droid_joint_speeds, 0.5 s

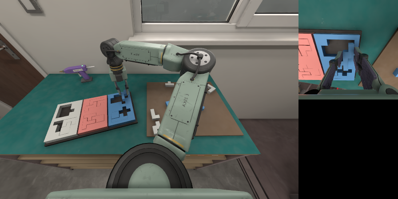R joints 33 109 -88 102 -66 92 52, 662 159 80, -12 -4 -99, 29 -96 0, 31. Torso joints 592. Base. Head 0 50. Camera 233 0 517, 64 0 -77, 0 -100 0

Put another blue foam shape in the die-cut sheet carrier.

[-0.02, -0.01, -0.02, 0.00, -0.02, -0.02, 0.04, 0.74, 0.000, 0.000, 0.000, 0.000, 0.00, 0.00]
